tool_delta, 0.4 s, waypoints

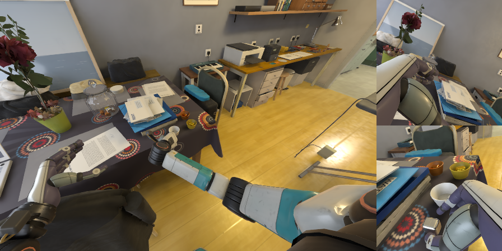R -137 538 461, -51 65 56, 76 4 65, 20, tips 15 21 122, 15 74 123, 6 36 87, -9 31 79, -18 32 70. L -287 317 203, 49 30 82, 78 28 -57, 93, tips 15 10 122, 21 -103 119, 4 -105 123, -13 -106 119, -28 -101 98. Camera 569, 0 69 72, 100 0 0

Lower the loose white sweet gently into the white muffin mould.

R498500508500500500501t500500500i500500500m500500500r500499499l500500500 L500500500500500500500
